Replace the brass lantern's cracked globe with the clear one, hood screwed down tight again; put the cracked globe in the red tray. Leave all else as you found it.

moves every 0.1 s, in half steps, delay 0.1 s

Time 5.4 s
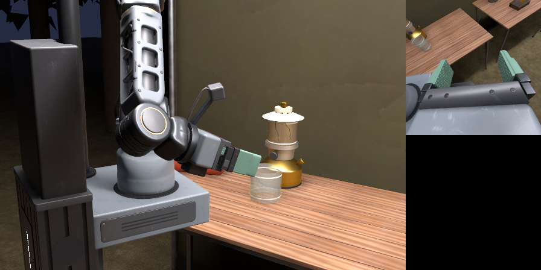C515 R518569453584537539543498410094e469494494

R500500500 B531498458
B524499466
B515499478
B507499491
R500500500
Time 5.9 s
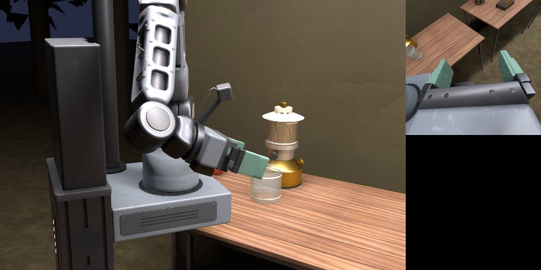C515 R522569452588537529532498405094e480494499

hold
hold
R514500506502494504460 B500500500
R531502514502488508460
R551504524502480514460
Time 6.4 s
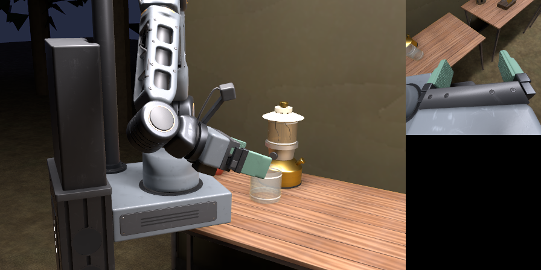C515 R525569453586539533535500407093e482494499

R565504533503474521500
R574502540504470522462
R577502541504468522500
R576504543504468522500
R575504546503468525500
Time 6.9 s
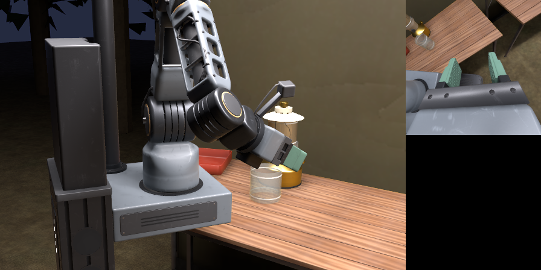C515 R544570463565553554558512419048e490494500

R578502551500468524500
R577502554500470524500
R577502559498470523500
R577502563496470524500
R578502569495470522500
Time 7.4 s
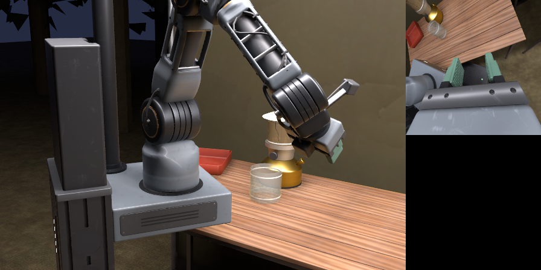C515 R564571478534565568574527438046e501496500

R576502575493472523500
R569502580491474522500
R566502586487474519500
R561500590484476519500
R556500593484478517500
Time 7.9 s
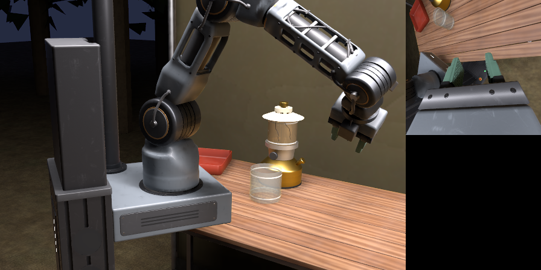C515 R582571499503576565580536453046e514499505

R548500597484480512500
R543500599483480510500
R538498602482482509500
R534498603484482508500
R529496606483484506500
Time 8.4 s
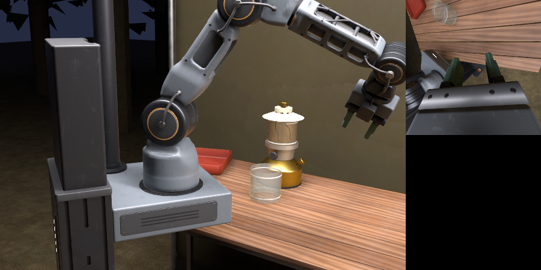C515 R593571523486584552584538461046e522502514

R522498607482484504500
R517496609483486502500
R512496609482486500500
R507496607484488499500
R499496609483488497500
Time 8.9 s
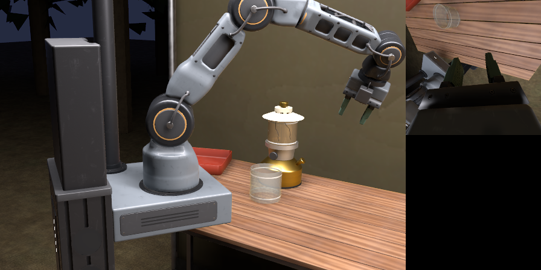C515 R597570551478591535588534467046e527504527

R492496608485488496500
R486494609487490495500
R481492609488490493500
R477492609488490493500
R471494607488490493500
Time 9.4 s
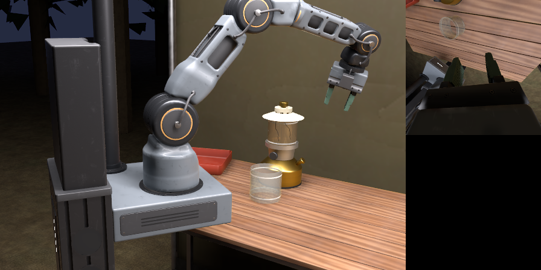C515 R594568580480596521592526471046e527506540

R468494604489492492500
R463492604491492491500
R461492603491492491500
R458492602490492489500
R455492601492492488500
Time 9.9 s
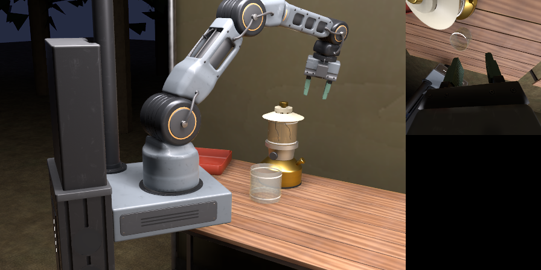C515 R585567607486599510596516476046e524509553

R453492600494492487500
R453492600494492487500
R453492600492492488500
R455494595493494490500
R463510575494496492500
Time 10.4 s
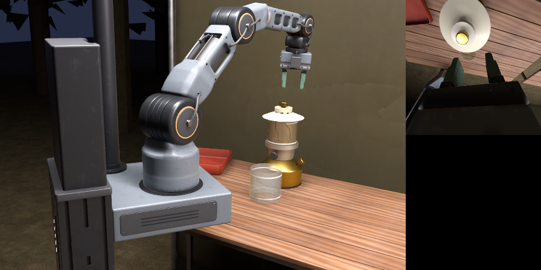C515 R573564634497600502598504483046e520515568

R476526551497496495500
R488524526
R495514509
hold
hold
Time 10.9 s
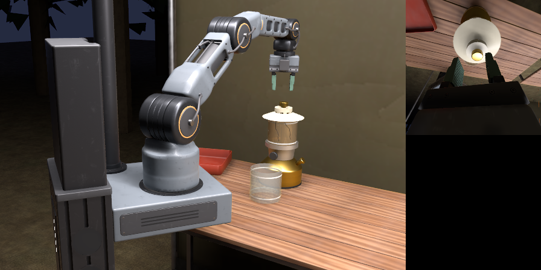C515 R568568643500600500599500485046e518521576

R502500499
hold
hold
hold
R504508485
R508518470
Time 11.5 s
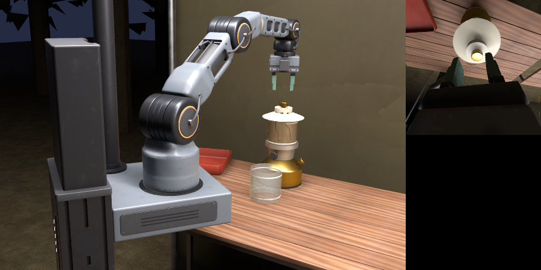C515 R568569643500600500599500485046e518521576

R507532472
R503546488
R501550497
R501540497499500498460
R501526497499500498460
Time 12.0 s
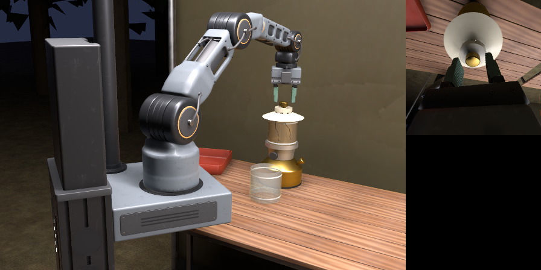C515 R570579639500600500599500485046e518518573

R500516500500500500460
R500508500
hold
R500498500500500500463
hold
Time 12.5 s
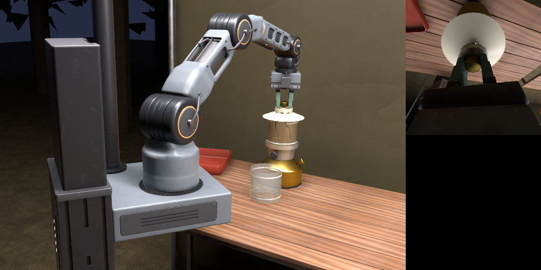C515 R569582638500600500599500485028e518519573

hold
hold
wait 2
R501502502500484500500
R501506502500464500500
R501506502501430502500
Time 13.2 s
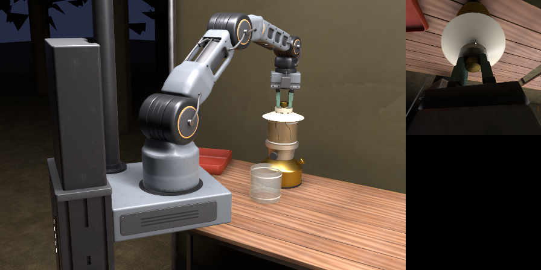C515 R569582638500600500600500492027e518519573

R500506500501400502500
R500506500501386502500
R499504503501384502500
R498504501501382502500
R498504501501382502500
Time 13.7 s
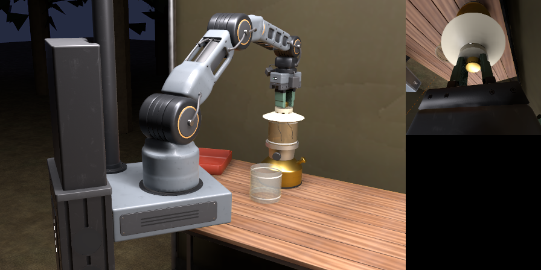C515 R570582638501600500576500565027e518519573

R498504501501382502500
R497504499501382502500
R497504499502382504500
R497504499502384504500
R497504499499384503500
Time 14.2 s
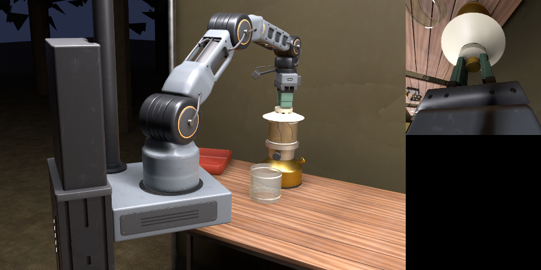C515 R570582639501600500471500596027e518519573

R496502497500384504500
R496502497500382504500
R498502496499382503500
R498502496499384503500
R498502496499384503500
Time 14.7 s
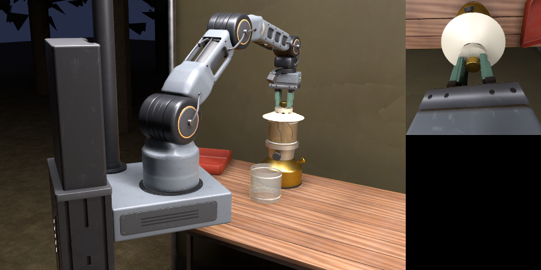C515 R570582639501600501406501533027e518519573

R500502496499384503500
R500502496499382503500
R500502496499382503500
R501502497499384503500
R501500497499384503500
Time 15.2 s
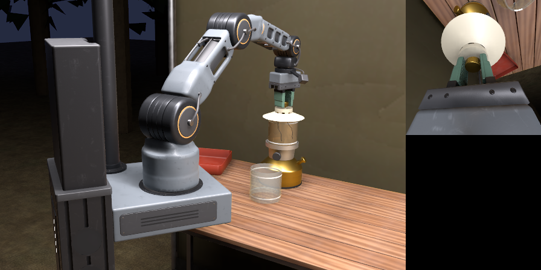C515 R569582639501600501424501435027e518519573

R503500496498384501500
R503500496498382501500
R503500496498382501500
R502500499498382501500
R503500501500390500510
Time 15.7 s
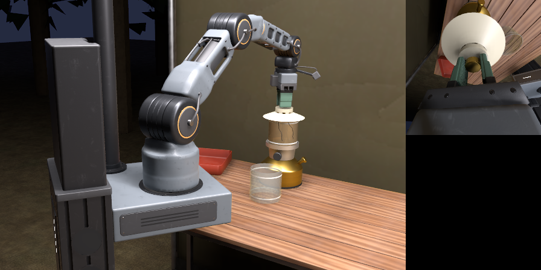C515 R569582638500600501517501402027e518519573

R503500501500428500500
R501500502500470500500
R501500502
R500500500500498500500
hold
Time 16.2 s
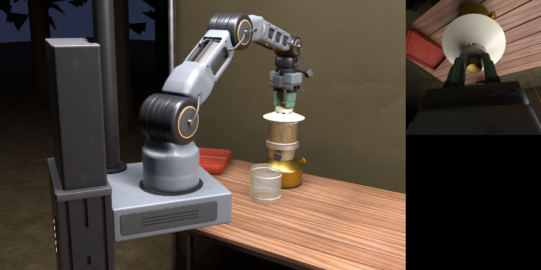C515 R570582639500600500565500424037e518519573

hold
hold
hold
R500500500500546500500
R500500500498592501500
R499500498498614501500
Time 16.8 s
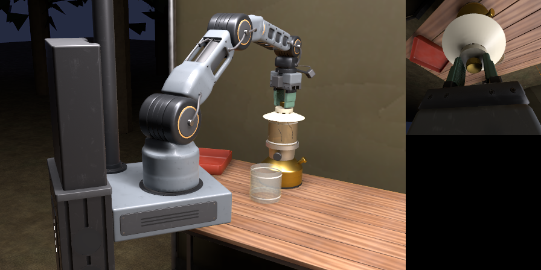C515 R569582639500600500539500408037e518519573

R500500500497616499500
R500498500499616498500
R500498500499616498500
R499500498500616500500
R500500500500616500500
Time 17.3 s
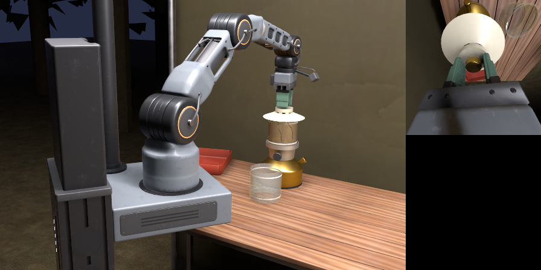C515 R569582639500600500440500420037e518519573

R500500500498616501500
R500500500498614501500
R502500499500616500500
R502500499499616498500
R500500500497616499500
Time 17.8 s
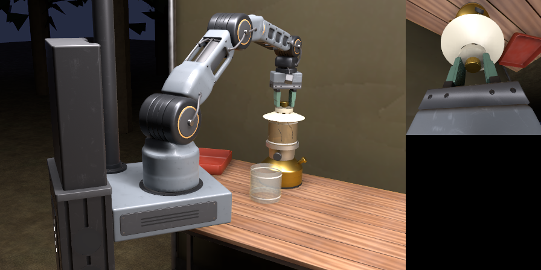C515 R570582639500600501400500501037e518519573

R498500501498614501500
R500500500500614500500
R501498497500616500500
R500500500500616500500
R500500500500616500500
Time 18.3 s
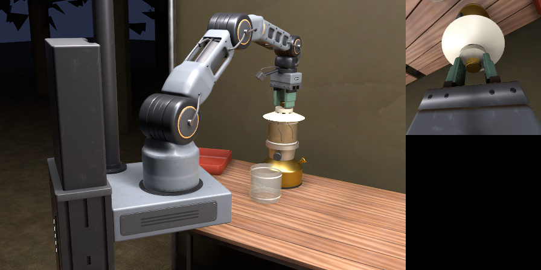C515 R570581638500600500450500587037e518519573

R500500500497616499500
R500500500497616499500
R500500500500616500500
R500500500500616500500
R501498497500616500500
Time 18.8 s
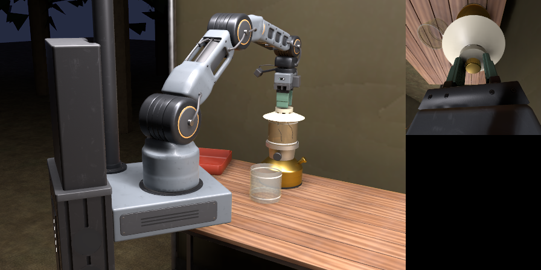C515 R570582639500600500550500586037e518519573

R500500500498614501500
R500498500499614498500
R500500500499608498462
R500500500500572500500
R500500500500530500500
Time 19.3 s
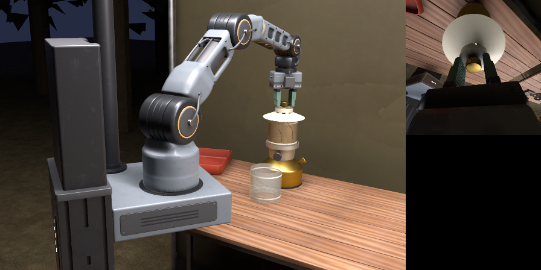C515 R570581639500600500600500506037e518519573

hold
R500500500500492500500
R500500500500454500500
R500500500500412500500
R500500500500388500500
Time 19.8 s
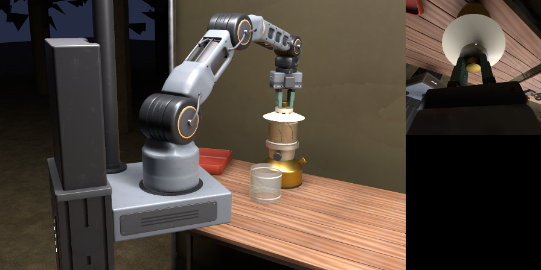C515 R570582639500600500595500530027e518519573

R500500500501384502500
R500500500501386502500
R500500500503386501500
R500500500501384502500
R500500500501384502500
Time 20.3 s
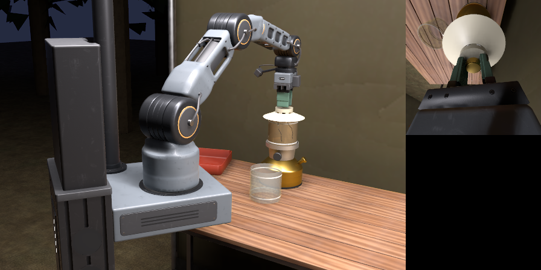C515 R570582638501600500532500595027e518519573

R500500500502384504500
R500500500502386504500
R500500500502384504500
R500500500502384504500
R500500500502384504500
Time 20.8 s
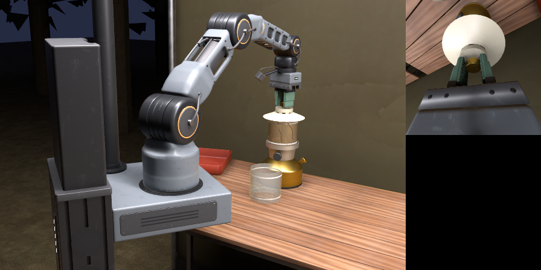C515 R570581638502600500427501568027e518518573

R500500500500386504500
R500500500500384504500
R498500501500384504500
R498500501500384504500
R498500501500384504500
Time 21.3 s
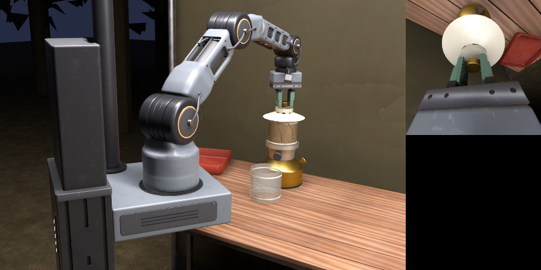C515 R570581638501600501402502481027e518518573

R498500501499384503500
R497500499499384503500
R499500498497384504500
R500500500497384504500
R499500498497384504500
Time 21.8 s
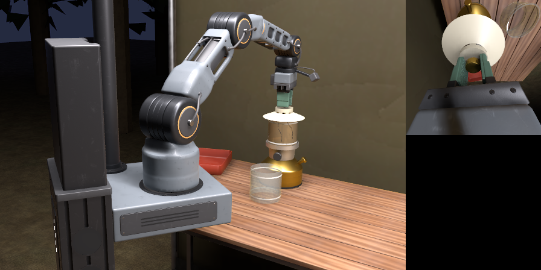C515 R570581639501600501467501406027e518518573

R499500498498384501500
R499500498498384501500
R500500500498392501511
R499500498498430501500
R499500498497470499500
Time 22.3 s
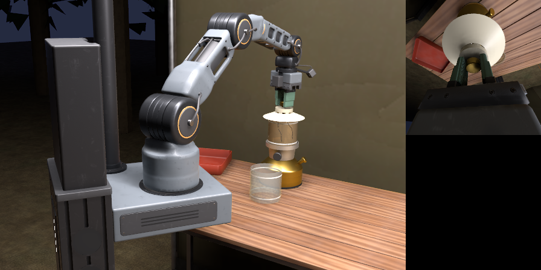C515 R570581639500600501563501422027e518519573

hold
hold
R500500500498500501500
hold
hold
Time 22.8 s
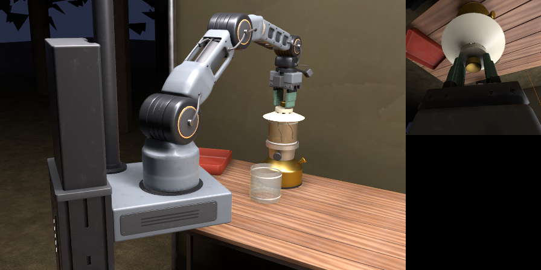C515 R570581638500600500566500425038e518519573

R500498500
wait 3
R500500500500546500500
R500500500500592500500
R500500500499614498500
R500500500497616499500
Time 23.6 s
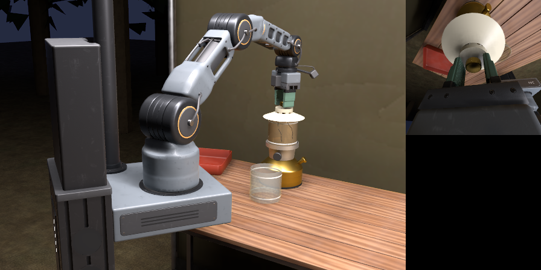C515 R570581638500600500529500404038e518519573

R500500500498616501500
R500500500500616500500
R502498499499616498500
R500498500497614499500
R500500500498616501500
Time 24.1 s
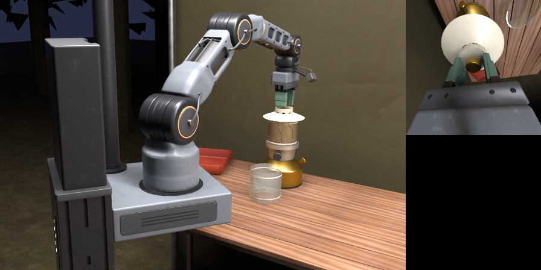C515 R570581638500600500425500434038e518519573

R500502500500616500500
R499500498499616498500
R500500500499614498500
R500500500498614501500
R500500500498616501500
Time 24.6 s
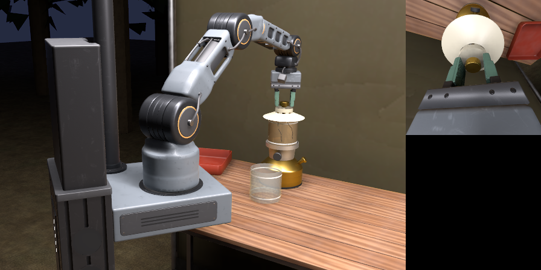C515 R569581638500600500405500532038e518519573

R500500500500616500500
R500500500499616498500
R500498500499616498500
R500500500498616501500
R500500500500614500500
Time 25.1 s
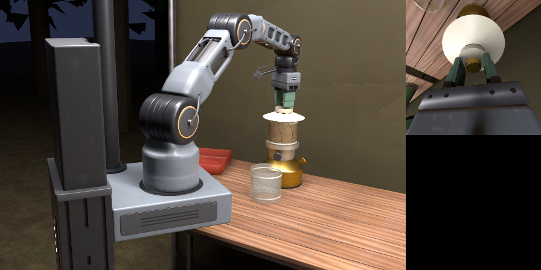C515 R569581639500600500480500598038e518519573

R502500499500614500500
R502498499499616498500
R500500500498616501500
R500500500498616501500
R499500498500616500500
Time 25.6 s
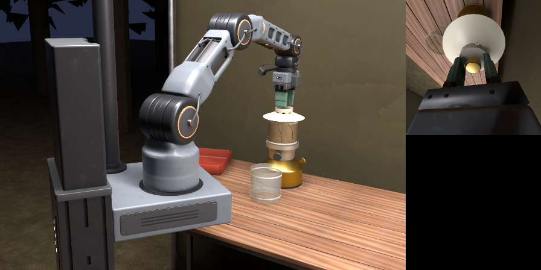C515 R570581639499600500574501567038e518519573

R499500498499616498500
R500500500499608498462
R501500502500570500500
R500500500500528500500
hold
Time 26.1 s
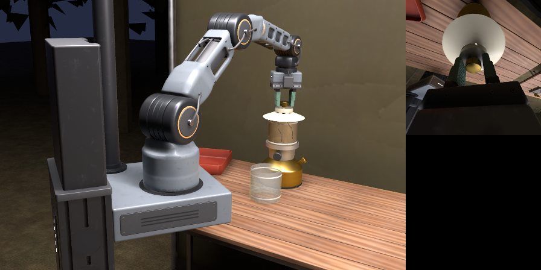C515 R570581638500600500600500500028e518519573

R500500500500494500500
R499500498500454500500
R499500498500412500500
R500500500500388500500
R500500500500384500500
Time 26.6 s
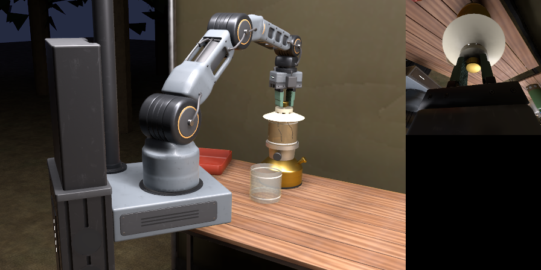C515 R570581638500600500587500549027e518519573

R500500500501384502500
R500500500501386502500
R500500500503384501500
R500500500503384501500
R500500500501384502500
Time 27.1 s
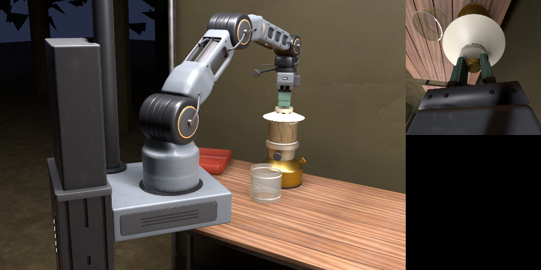C515 R570581638501600500501500600027e518519573

R500500500502384504500
R500500500502384504500
R500500500502386504500
R500500500502384504500
R500500500502384504500
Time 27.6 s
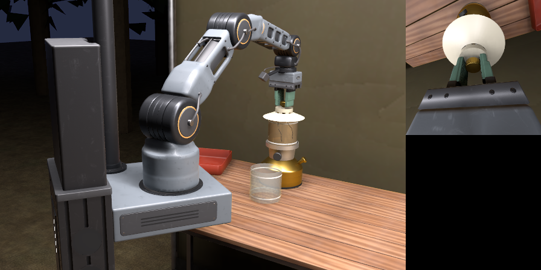C515 R570581638501600500414501551027e518519573

R500500500500384504500
R500500500500384504500
R499500498500386504500
R499500498500384504500
R499500498500384504500
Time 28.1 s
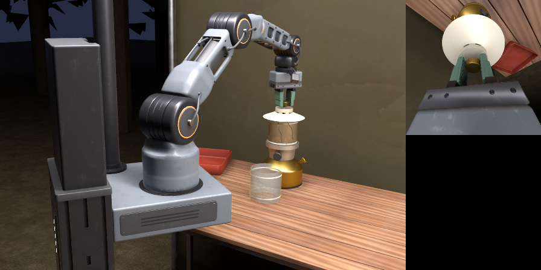C515 R570581638501600501408502462027e518518573

R500500500497384504500
R499500498497386504500
R499500498499384503500
R499500498499384503500
R500500500497384504500
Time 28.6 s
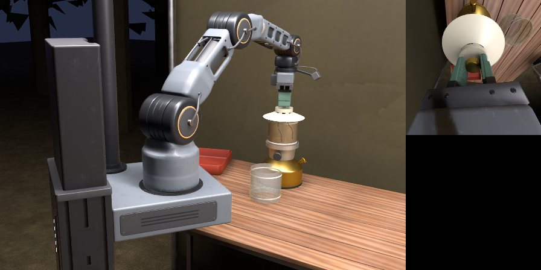C515 R570581638501600501487501401027e518518573

R499500498498384501500
R499500498498392501510
R499500498498428501500
R499500498498470501500
hold
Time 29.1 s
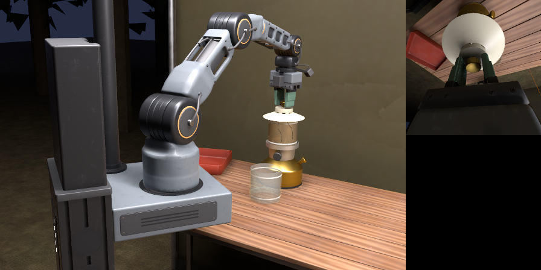C515 R570581638500600501565501424037e518518573

hold
hold
hold
R500500500500546500500
R500500500498592501500
R500498500498614501500
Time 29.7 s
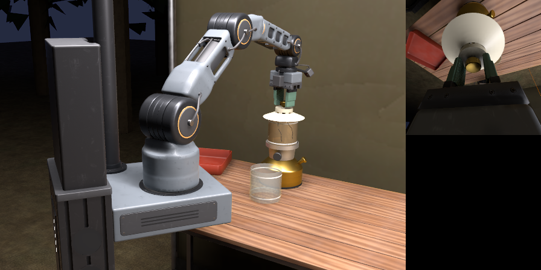C515 R570581638500600500548500412037e518519573

R500500500497614499500
R500498500499616498500
R500500500499616498500
R500500500500616500500
R500500500498614501500
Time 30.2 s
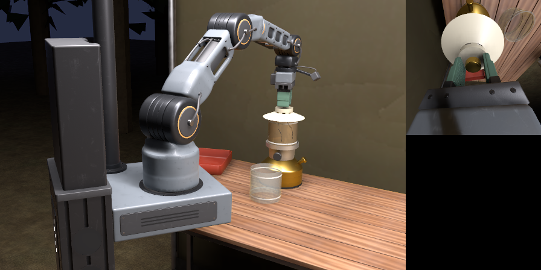C515 R570581638500600500449500414037e518519573

R500500500498616501500
R500500500499616498500
R500500500499616498500
R500498500500616500500
R502500499498616501500
